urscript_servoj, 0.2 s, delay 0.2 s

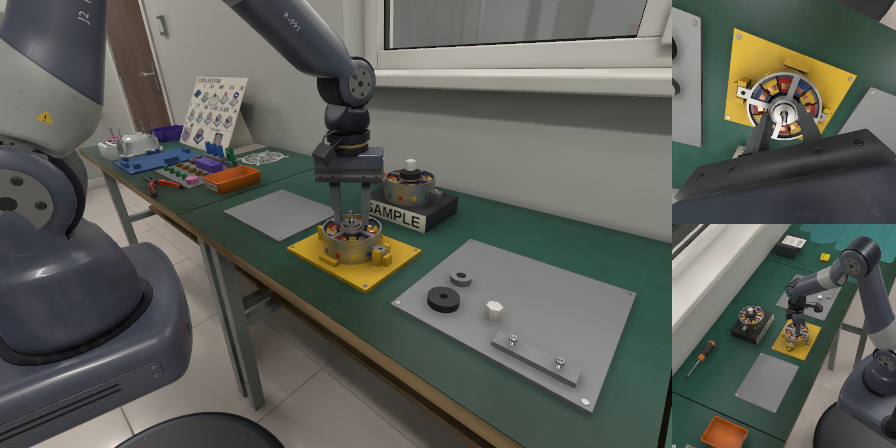R joints -1 35 98 0 47 -48, 473 4 74, 0 0 -100, -76 66 0, 37. Torso joints 428. Base. Camera 174 -464 343, 44 78 -45, 85 -52 -6
servoj([-0.0101, 0.6153, 1.7037, -0.0026, 0.8187, -0.8441])
rq_move(169)
set_torso([0.428])
set_base([0.000, 0.000, 0.0000])

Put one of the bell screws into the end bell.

servoj([0.0365, 0.5416, 1.6708, -0.0026, 0.9253, -0.9346])
rq_move(209)
